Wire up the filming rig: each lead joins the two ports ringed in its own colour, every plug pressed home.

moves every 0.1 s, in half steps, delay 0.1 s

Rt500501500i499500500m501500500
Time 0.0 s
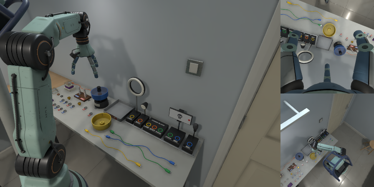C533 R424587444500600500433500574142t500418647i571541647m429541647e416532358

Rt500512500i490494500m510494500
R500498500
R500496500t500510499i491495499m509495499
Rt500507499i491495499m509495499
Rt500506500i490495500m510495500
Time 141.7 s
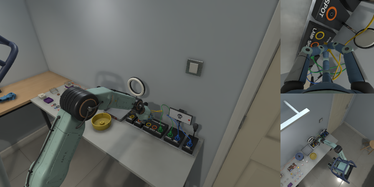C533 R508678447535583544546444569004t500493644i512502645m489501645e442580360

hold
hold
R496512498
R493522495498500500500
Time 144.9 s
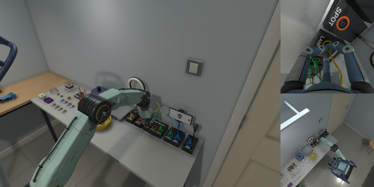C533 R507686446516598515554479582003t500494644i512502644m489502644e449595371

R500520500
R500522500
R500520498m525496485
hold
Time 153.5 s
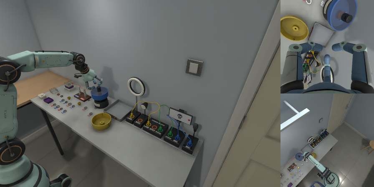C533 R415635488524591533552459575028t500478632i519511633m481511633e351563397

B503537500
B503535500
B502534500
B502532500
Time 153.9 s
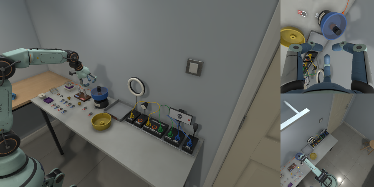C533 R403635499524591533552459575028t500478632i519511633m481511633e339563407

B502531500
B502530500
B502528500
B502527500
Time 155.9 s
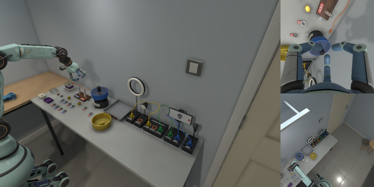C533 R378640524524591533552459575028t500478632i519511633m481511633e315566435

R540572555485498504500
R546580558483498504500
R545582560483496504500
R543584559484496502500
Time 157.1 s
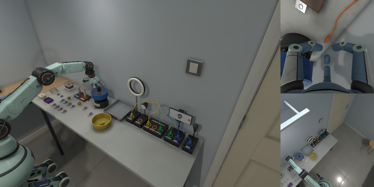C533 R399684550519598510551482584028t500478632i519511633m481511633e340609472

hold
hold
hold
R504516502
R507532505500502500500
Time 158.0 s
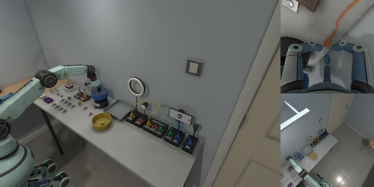C533 R401693552519598510552481583028t500478632i519511633m481511633e341615475

R507540505
R506530505
R504518502
R502512500500502500500
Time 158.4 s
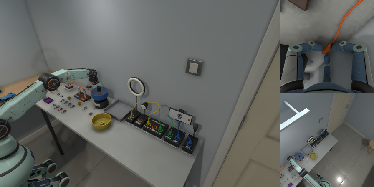C533 R403701553519598510553481583028t500478632i519511633m481510631e343621476

R500510500m499501503
hold
R498508500m498502505
Rt500505500i495497499m501499503
R498510500i495497500
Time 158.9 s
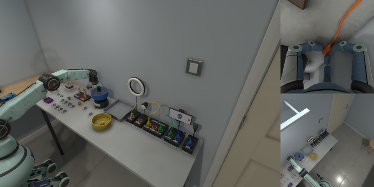C533 R403702553520598510553481582027t500478632i519511633m483510630e343622477

Rm502498502
Rt500504500i501500500
Rm501499503
Rt500504500m497502503
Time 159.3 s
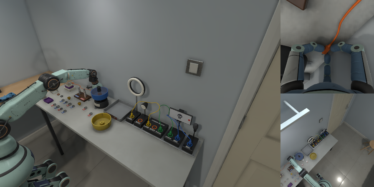C533 R403702553520597510553481582018t500484632i516509633m486509629e343622477

Rt500499500i499500499m497501503
R500510500t500501499i496498498m499500502
R500506500t500502498i493496497m502498501
R498498498t500503498
R496490498
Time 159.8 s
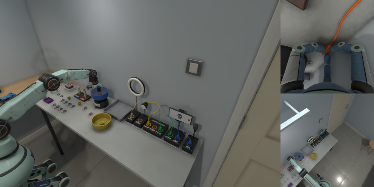C533 R403701553519598510553481582014t500486632i514508632m488507629e343621476

R496484498t500503499m501499501
R494478497i499499500m500500501
R494472497i499499500m501499500
R492464497t500502502i499499503m501499503
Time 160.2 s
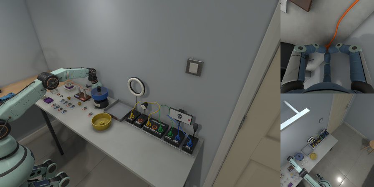C533 R402697552519598510553481582009t500489631i511506630m488507630e342618476

R491454495t500503501i498499502m502499502
R493460495t500503501i497499502m502499502
R496480498t500504500i496498500m504498500
R498496500t500504500i496498500m504498500
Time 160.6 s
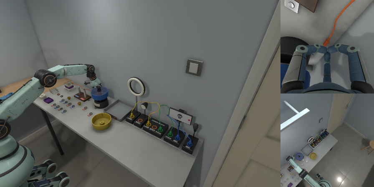C533 R400690551519598510553481582002t500492632i508505633m491505633e341613474

Rt500504500i496497500m504498500
R500502500t500493500i505502500m496502500
R502510500t500485501i511506499m490506500
R504518500500500502500
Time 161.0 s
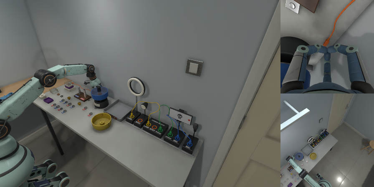C533 R400690552519598510553481582010t500487633i511506633m489507633e341613474

R506522501t500492500m493504500
R506526501500498502500t500498499
R506526503
R506526503
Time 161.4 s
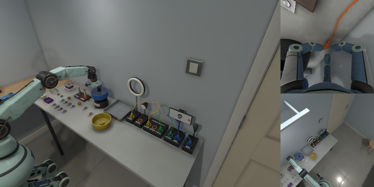C533 R401695552518598510553482583025t500479633i518510633m482510633e342616475

R506524503
R506524503502500500500
R504522502
R502516500
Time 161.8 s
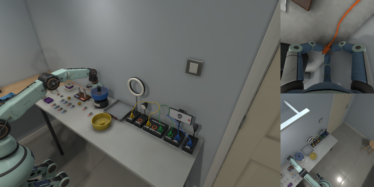C533 R403701552517598511553482583025t500479633i518510633m482510632e343621476

R500508500
hold
hold
R502496500500502500500t500498500i502501500m497501502
R504486500500504498500m496502502
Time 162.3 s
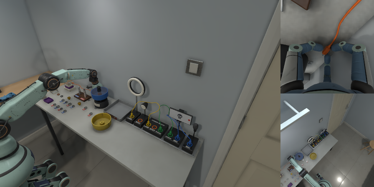C533 R403701552518598511553481583025t500479633i518510633m482510631e343621476

R506486501500502496500
R506494499499500494500m499500500
R506504499m501500500
R502510498500500498500
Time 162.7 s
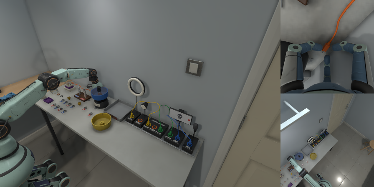C533 R404699552521597510553480582030t500477633i520511633m479512633e343620476

R500512498
R500510500
hold
hold
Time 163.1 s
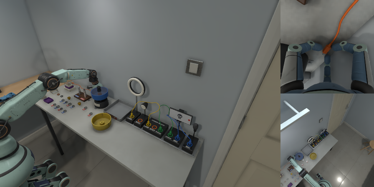C533 R404702552521597510553480582030t500477633i520511633m480512633e343620476

hold
R498502500498502504500t500501500i498499499m502499499
R496506498495502509500t500503498i495497497m505497497
R494506497495500511500t500504498i494496497m506496497
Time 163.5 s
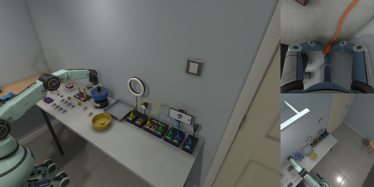C533 R404702552520598509554482582028t500478633i519511632m481511632e343621476

R490504497497500512500i496498498m504497498
R486502496499500512500i497498499m503498499
R484502496498500514500t500502499i497499499m502498499
R484502498498500514500t500501500i499499500m501499500
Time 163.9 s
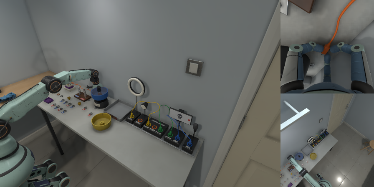C533 R401702551511599507556488582018t500481631i514508630m486508630e345626477

R486504498499500512500t500501501i501500501m500500501
R492502497i501500501
Rt500502500
Ri499499500m501499500
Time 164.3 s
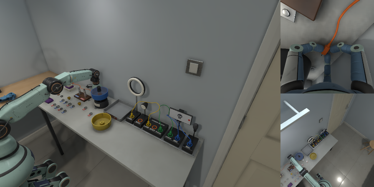C533 R399703551504600506556493582018t500482632i514508631m486509631e346629477

Rm501498500
R500502500i498498499m502498499
Rt500502499
hold
Rt500503499m501498499
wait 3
R500494502
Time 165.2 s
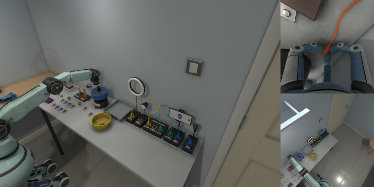C533 R399703551504600506556493582016t500483631i513508630m487508631e346629477

R500486502
R498480502
R498478502
R498474502
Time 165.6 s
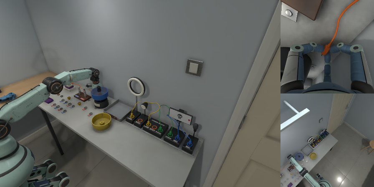C533 R399700551504600506556493582016t500482632i513508630m487508631e346628477

R498468502
R496458502
R496456502
R498470502
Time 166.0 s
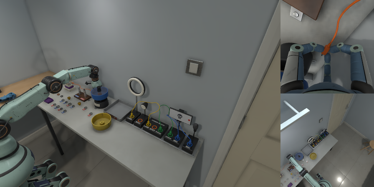C533 R398693551504600506556493582016t500482632i513508630m487508631e345626477

hold
hold
hold
R496484498
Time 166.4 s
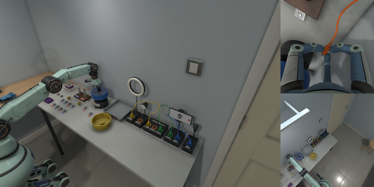C533 R398689552504600506556493582016t500482632i513508630m487508631e345626477

R494464497502500498500
R492446497506500497500
R490436497507500495500
R491424495507500495500
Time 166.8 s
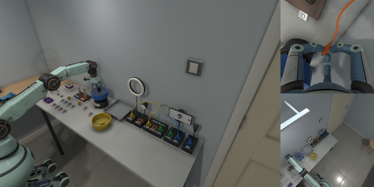C533 R397682551505600508556490582016t500482632i513508630m487508631e343619475

R489414495507500495500
R491410493509500495500i499497500
R491412493509500495500
R493410493511500493500
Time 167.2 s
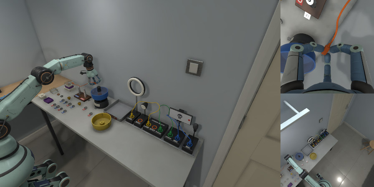C533 R395664550510599514556483581016t500482632i513508631m487508631e339605470

R495412493513500491500
R497410492515500490500
R499410492517500488500
R501408492517500488500
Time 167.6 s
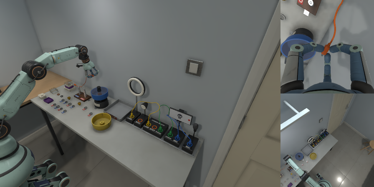C533 R394645549516596523554472579016t500482632i513508631m487508631e335593463

R501410492519500488500
R503412490520500486500
R503410490518500486500m500497500
R501410490517500488500
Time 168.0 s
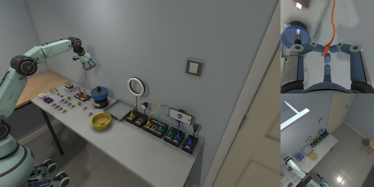C533 R394625548525590537551456574016t500482632i513508631m487508631e329582454

R503414490519500488500
R504412486520500486500
R504412486520500486500
R504412486520500486500
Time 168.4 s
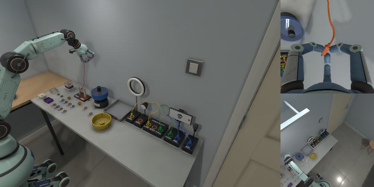C533 R395603545535579550545439566016t500482632i512508631m487508631e323573445

R506414485520502486500
R504412482520502486500
R504414482520500486500
R504416482520500486500
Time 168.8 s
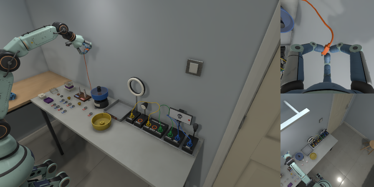C533 R396586543542569559539427557016t500482632i512508631m487508631e320569440

R506420483519500488500t500504498i498497498m501498499
R504432484517500490500m502497499
R503446488513500489500
R503460492509500493500
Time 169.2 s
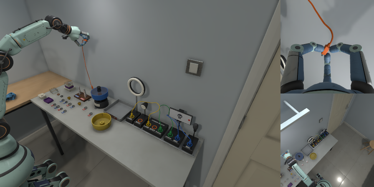C533 R398568539547556568532417546015t500482632i512507631m487508631e317566434

R503472494507500495500i498497498
R502484496
hold
hold
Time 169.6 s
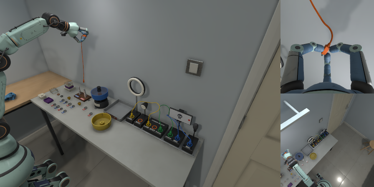C533 R398561538550550571528413541015t500482632i512507631m487508632e316565432

hold
hold
hold
hold
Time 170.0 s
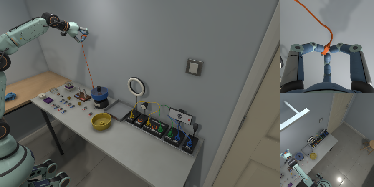C533 R398561538549550571528413541015t500482632i512507631m487508632e316565433

hold
hold
hold
hold
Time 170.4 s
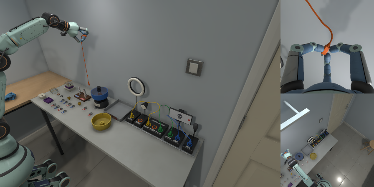C533 R398561538549550571528413541015t500482632i512507631m487508632e316565432

hold
hold
hold
hold
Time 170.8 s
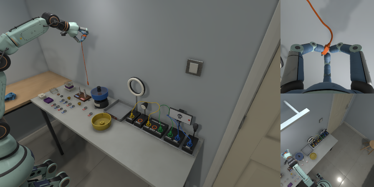C533 R398561538549550571528413541015t500482632i512507631m487508632e316565432

hold
hold
hold
hold
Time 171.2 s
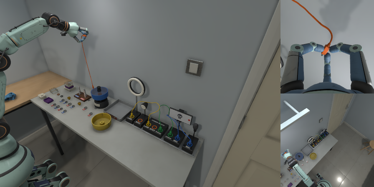C533 R398561538549550571528413541015t500482632i512507631m487508632e316565433

hold
hold
hold
hold
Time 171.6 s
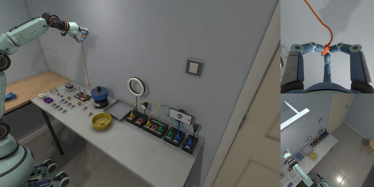C533 R398561538549550571528413541015t500482632i512507631m487508632e316565432

hold
hold
hold
hold
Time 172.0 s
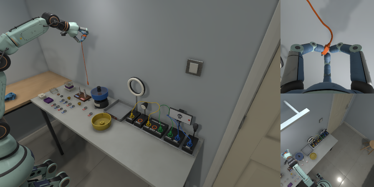C533 R398561538549550571528413541015t500482632i512507631m487508632e316565432

hold
hold
hold
hold
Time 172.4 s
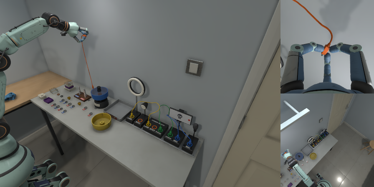C533 R398561538549550571528413541015t500482632i512507631m487508632e316565432

hold
hold
hold
hold
